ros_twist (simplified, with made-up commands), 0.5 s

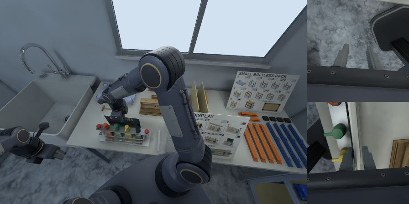R 438 -13 184, 1 0 -100, 85 -52 0, 19. L 350 319 214, 0 0 -100, -50 -86 0, 36. Base. Head -25 52. Camera 41 -30 798, 56 -26 -79, -42 -91 0

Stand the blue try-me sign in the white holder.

right_twist: {linear: {x: -0.001, y: 0.001, z: 0.047}, angular: {x: 0.00, y: 0.00, z: 0.00}}
right_gripper: {position: 0.019}
left_twist: {linear: {x: 0.000, y: 0.000, z: 0.000}, angular: {x: 0.00, y: 0.00, z: 0.00}}
left_gripper: {position: 0.036}
cmd_vel: {linear: {x: 0.000, y: 0.000}, angular: {z: 0.000}}
head: {pan: 0.00, tilt: 0.00}
